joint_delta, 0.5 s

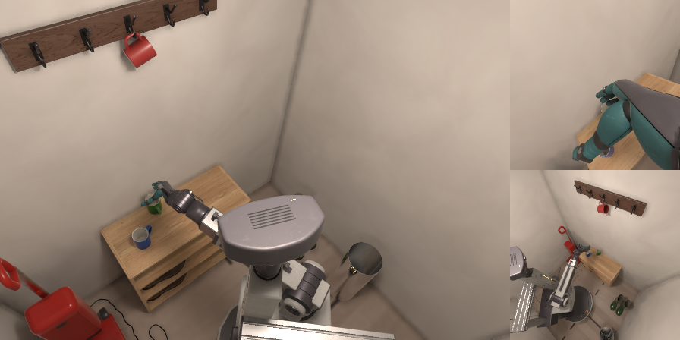R joints -65 101 49 -14 -49 99, 360 641 1059, -10 83 -54, 96 -5 -27, 93, tips 15 -10 122, 21 104 119, 4 105 123, -13 106 119, -28 101 98. Torso joints 585. Camera -368 244 2267, 61 -1 -79, 10 -99 9

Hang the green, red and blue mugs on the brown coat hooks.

R452456509404486392500t500500500i500500500m500500500r500500500l500501500
